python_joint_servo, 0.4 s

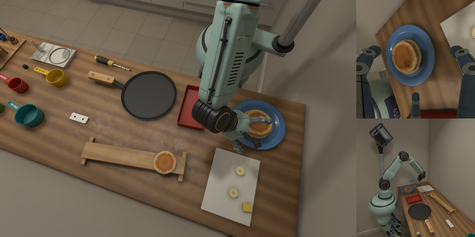R joints -12 30 110 36 61 37, 359 210 106, -39 46 -80, 51 -62 -60, 135, tips 0 -76 147, 65 38 147, -65 38 147. Torso joints 312. Base. Camera 656 128 723, -33 -22 -92, -48 88 -4
arm.servo_j([-0.202, 0.522, 1.913, 0.629, 1.057, 0.642])
arm.gripper.move(0.135)
arm.move_thumb(0.000, -0.076, 0.147)
arm.move_index(0.065, 0.038, 0.147)
arm.move_middle(-0.065, 0.038, 0.147)
torso.move(0.312)
base.move(0.000, 0.000, 0.000)

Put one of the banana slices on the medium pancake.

arm.servo_j([-0.278, 0.514, 1.856, 0.510, 0.955, 0.797])
arm.gripper.move(0.105)
arm.move_thumb(0.000, -0.064, 0.147)
arm.move_index(0.051, 0.030, 0.147)
arm.move_middle(-0.049, 0.028, 0.147)
